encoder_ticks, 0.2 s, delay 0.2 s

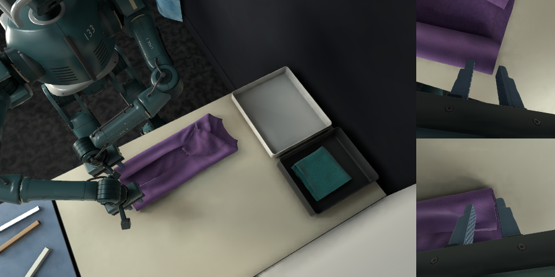R joints 94 31 -111 87 -83 67 60, 510 -131 803, 2 10 -100, -11 -99 -10, 31. L joints 84 -9 -99 81 84 -88 86, 366 -117 802, 2 10 -99, -10 -99 -10, 33. Torso joints 315. Base. Camera 836 -47 1807, -33 23 -92, 62 78 -2
3119,2402,789,3040,1107,2805,2731,31,3003,1941,926,2973,3006,1052,3025,33,315,0,0,2048

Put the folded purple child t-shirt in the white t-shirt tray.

3089,2388,784,3014,1098,2788,2716,34,2975,1939,908,2953,2989,1072,3011,33,315,0,0,2048
